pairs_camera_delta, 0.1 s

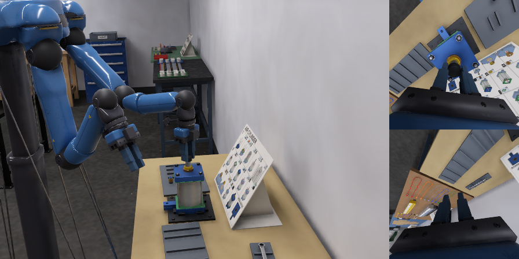R -177 111 1281, 44 90 -2, 59 -27 76, 19. L -26 104 1605, 4 95 32, 64 -27 72, 28. Base. Camera 843, -3 -95 -32

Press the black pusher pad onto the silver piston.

R: position x=+0 y=+0 z=+0 | L: position x=+0 y=+4 z=+1 rotation rx=+0.0 ry=+0.0 rz=-0.1 grip=-4 | base forward=+0 left=+0 turn_left=+0.0
